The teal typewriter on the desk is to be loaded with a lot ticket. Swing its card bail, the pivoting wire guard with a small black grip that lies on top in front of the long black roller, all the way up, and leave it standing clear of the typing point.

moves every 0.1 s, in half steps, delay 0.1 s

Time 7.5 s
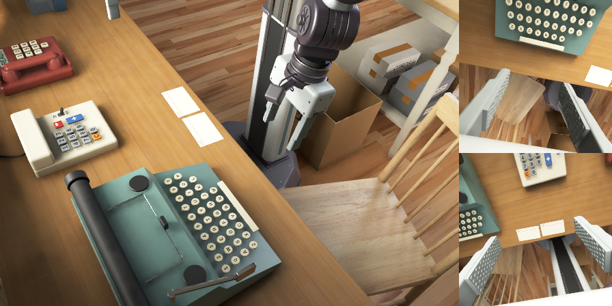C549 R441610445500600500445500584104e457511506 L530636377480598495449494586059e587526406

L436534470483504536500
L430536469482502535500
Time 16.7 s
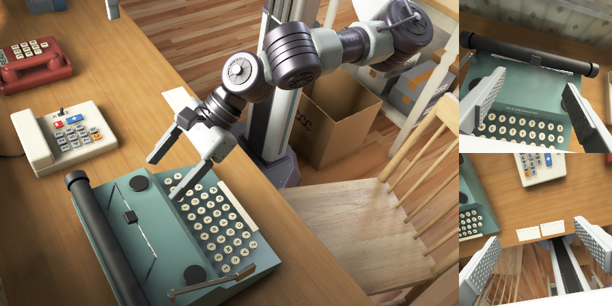C549 R441610445500600500445500584104e457511506 L479641354440571462446500584080e580592405

hold
hold
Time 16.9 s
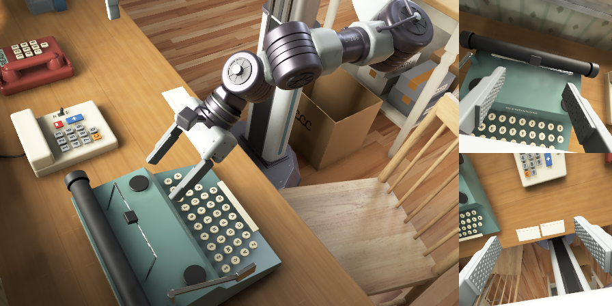C549 R441610445500600500445500584104e457511506 L479641354440571462446500584080e580592405

done
